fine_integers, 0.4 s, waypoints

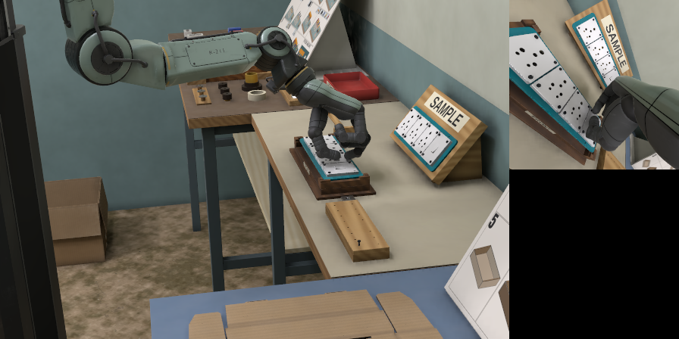R 532 147 47, 10 -42 -90, 97 23 0, 0, tips 22 43 129, 24 69 131, 8 53 89, -13 49 80. Base. Camera 528 -1388 619, -10 93 -36, 99 9 -4
53160,14745,4707,17069,21677,-3923,0,2174,4311,12898,2423,6925,13107,813,5257,8931,-1315,4877,7952,0,0,0

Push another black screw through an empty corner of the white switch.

53160,14745,4107,17124,21738,-3914,0,2174,4308,12897,2386,6883,13098,809,5268,8954,-1312,4884,7822,8,-3,2
